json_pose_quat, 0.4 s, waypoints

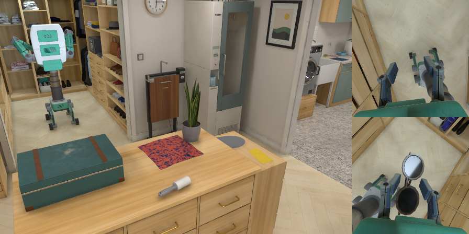R 386 -136 490, 48 23 -85, 42 -91 -1, 46. L 374 136 488, 21 0 -98, 0 -100 0, 62. Base. Camera -4503 425 1465, 79 -46 -40, -50 -87 0
{"right": {"position": [0.386, -0.136, 0.490], "rotation": [0.063, -0.939, -0.204, -0.271], "gripper": 0.046}, "left": {"position": [0.374, 0.136, 0.488], "rotation": [0.000, 0.995, 0.001, 0.105], "gripper": 0.062}, "base": [0.000, 0.000, 0.000]}

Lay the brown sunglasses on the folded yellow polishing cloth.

{"right": {"position": [0.387, -0.135, 0.489], "rotation": [0.063, -0.939, -0.204, -0.270], "gripper": 0.044}, "left": {"position": [0.375, 0.136, 0.487], "rotation": [0.000, 0.995, 0.001, 0.104]}, "base": [-0.060, -0.003, 0.000]}
